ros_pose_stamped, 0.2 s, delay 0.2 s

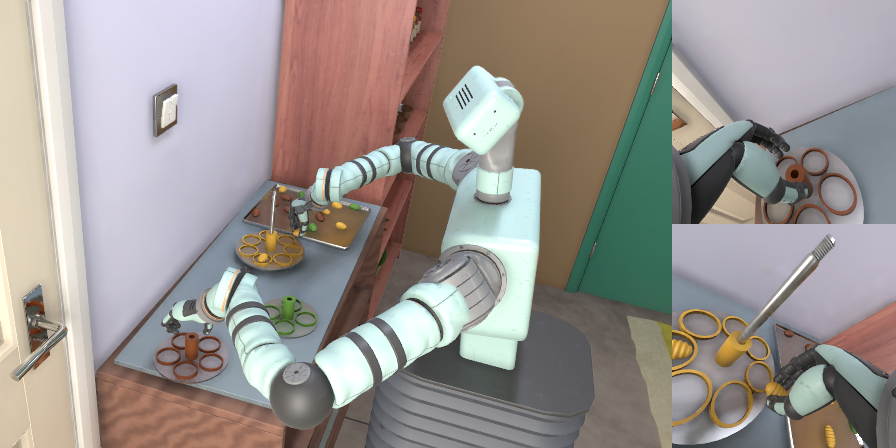R 487 -265 73, 0 0 -100, 75 -67 0, 16, tips 13 25 104, 18 52 106, 3 54 106. L 551 208 86, 7 -35 -93, -98 -21 0, 45, tips 13 -10 104, 18 -68 106, 4 -68 105. Base. Camera 94 1142 948, 18 -85 -50, -95 -27 12
right_pose: {position: {x: 0.4874, y: -0.2654, z: 0.0734}, orientation: {x: 0.913, y: 0.409, z: -0.002, w: 0.001}}
right_gripper: {position: 0.0160}
right_thumb: {thumb_x: 0.0127, thumb_y: 0.0246, thumb_z: 0.1042}
right_index: {index_x: 0.0179, index_y: 0.0525, index_z: 0.1060}
right_middle: {middle_x: 0.0030, middle_y: 0.0539, middle_z: 0.1056}
left_pose: {position: {x: 0.5508, y: 0.2080, z: 0.0859}, orientation: {x: 0.765, y: -0.617, z: 0.143, w: 0.117}}
left_gripper: {position: 0.0450}
left_thumb: {thumb_x: 0.0129, thumb_y: -0.0103, thumb_z: 0.1044}
left_index: {index_x: 0.0181, index_y: -0.0679, index_z: 0.1056}
left_middle: {middle_x: 0.0038, middle_y: -0.0679, middle_z: 0.1050}
base: {forward: 0.0000, left: 0.0000, turn_left: 0.000}

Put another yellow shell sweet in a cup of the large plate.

right_pose: {position: {x: 0.4877, y: -0.1761, z: 0.0770}, orientation: {x: 0.905, y: 0.425, z: -0.002, w: -0.003}}
right_gripper: {position: 0.0014}
right_thumb: {thumb_x: 0.0135, thumb_y: 0.0324, thumb_z: 0.1022}
right_index: {index_x: 0.0176, index_y: 0.0473, index_z: 0.1046}
right_middle: {middle_x: 0.0032, middle_y: 0.0522, middle_z: 0.1050}
left_pose: {position: {x: 0.5508, y: 0.2085, z: 0.0857}, orientation: {x: 0.765, y: -0.617, z: 0.143, w: 0.117}}
left_gripper: {position: 0.0453}
left_thumb: {thumb_x: 0.0129, thumb_y: -0.0104, thumb_z: 0.1044}
left_index: {index_x: 0.0181, index_y: -0.0686, index_z: 0.1048}
base: {forward: 0.0000, left: -0.0001, turn_left: 0.000}
